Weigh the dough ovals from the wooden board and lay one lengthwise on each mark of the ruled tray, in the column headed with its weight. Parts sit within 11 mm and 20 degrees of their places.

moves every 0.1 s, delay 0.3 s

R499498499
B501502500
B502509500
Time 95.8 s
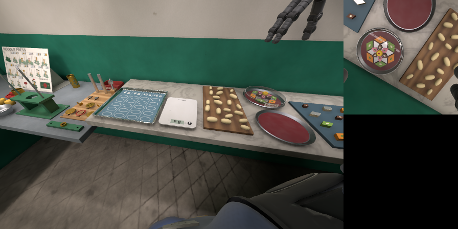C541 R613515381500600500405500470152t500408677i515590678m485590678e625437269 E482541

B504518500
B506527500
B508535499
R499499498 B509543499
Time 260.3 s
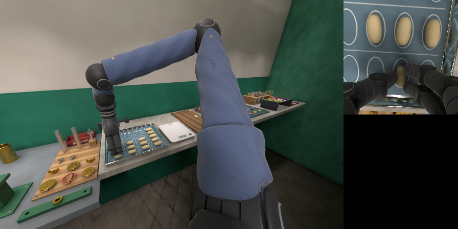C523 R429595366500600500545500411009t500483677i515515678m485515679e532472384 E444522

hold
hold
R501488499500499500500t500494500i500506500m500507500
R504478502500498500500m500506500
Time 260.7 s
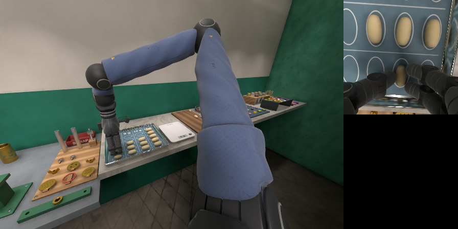C523 R429595366500600500545500411013t500481677i515517678m485517679e532472384 E444522

R516474512500494500500
R530477523500490500500i500503500
R538482531500488500500t500499500e546511502
R540487533501487500500e545515503
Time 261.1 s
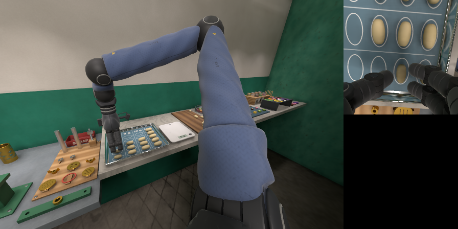C523 R432588369500600500549500413024t500476677i515522678m485523679e538470382 E444522

R541490534501487499500e543515502
R541492534501487499500
R542494534501487499500
R542495534501487499500
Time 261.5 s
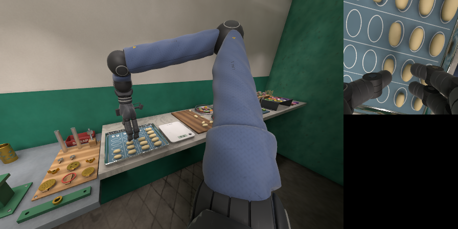C523 R451581385499600499566500425026t500475677i515524678m485523679e558475382 E444522

R541495534501488499500e532501487
R540496533501488499500e525482473
R540495533501488499500e519469464
R542496534501487499500e514466461
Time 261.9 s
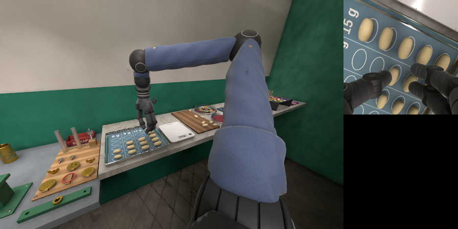C523 R466580398499600499577500437026t500475677i515524678m485523679e575481379 E444522

R543496535502487499500e514478471
R543497535502488500500e517494483
R543498536501488500500e517502491
R542499535501487499500
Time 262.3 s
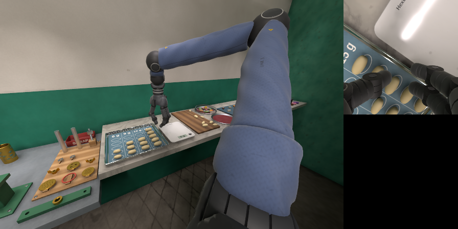C523 R487579415499600499589500454026t500475677i515524678m485523679e583469365 E444522

R541499534501487499500
R541499534501488499500
R542499534501488499500
R542500534501487499500
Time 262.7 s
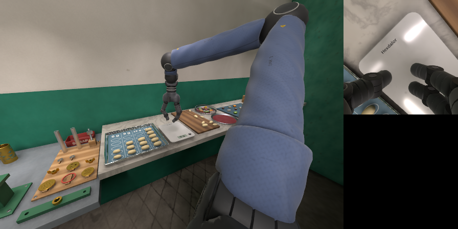C523 R504579430499600499596501472026t500475677i515524678m485523679e589469361 E444522

R542500534502487499500
R542501535502487499500
R542502535501488499500e501508507
R542503535501488499500e501511511
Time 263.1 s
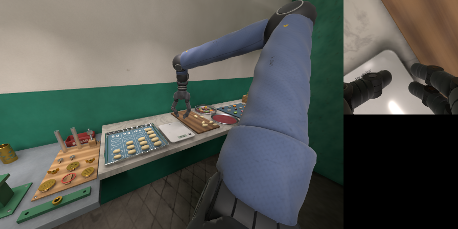C523 R520580443499600499599501488026t500475677i515524678m485523679e591469359 E444522

R541505534501487500500
R540504533501487500500
R533506527501490499500
R524508520501493499500
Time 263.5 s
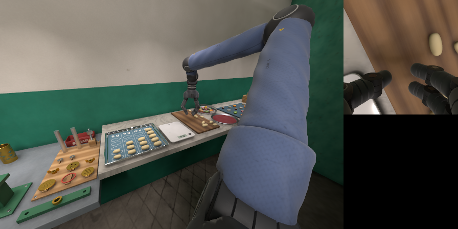C523 R540582460498600499600502510026t500475677i515524678m485523679e592471361 E444522

R513506510501496499500
R504501502501498499500
hold
R499498498
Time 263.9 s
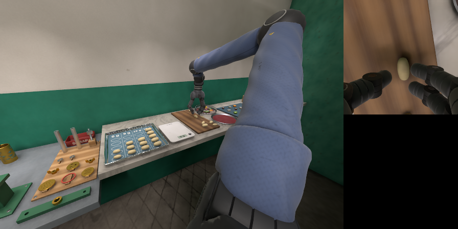C523 R549585467499600499598501519026t500475677i515524678m485523679e589472363 E444522

R500499499
hold
R500502499
R499510498501502500500
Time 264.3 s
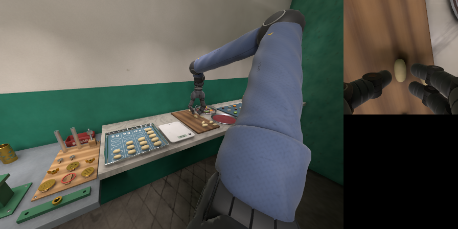C523 R549585467500600500598500519026t500475677i515524678m485523679e589472364 E444522

R499514497
R500513498
R500507499
R500502499
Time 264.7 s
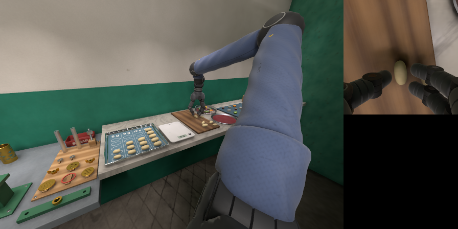C523 R549589467500600500598500518026t500475677i515524678m485523679e591474364 E444522

hold
hold
hold
Rt500503500i500496500m500495500
Rt500505500i500495500m500494500
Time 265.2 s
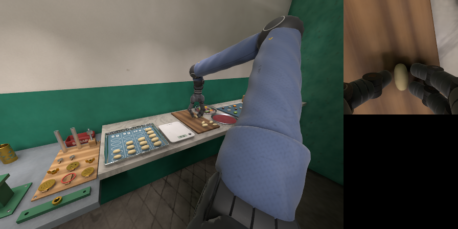C523 R549592467500600500598500517026t500475677i515524678m485523679e591475365 E444522

Ri500495500m500494500
Rt500505500i500495500m500494499
Rt500501500i500495500m500498499
Ri500495500
Rt500502499i500499499m500498499
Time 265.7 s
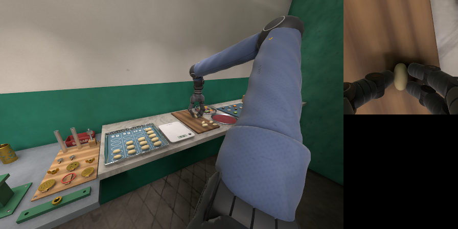C523 R549592467500600500598500517017t500479677i515519678m485518679e591475365 E444522

Rt500505498i500499499m500496499
R500498498
R499489497500501500500
R497479494500503500500i500498499
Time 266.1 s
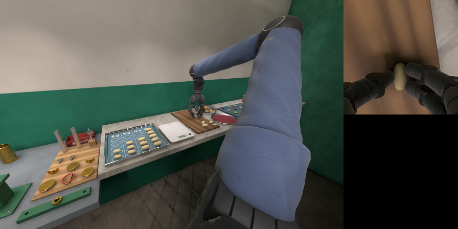C523 R549592467500600500598500517015t500480677i515517678m485517678e591475365 E444522

R486475482500507500500
R474478468500512500500
R467484460500514500500e510500492
R465489458499514500500
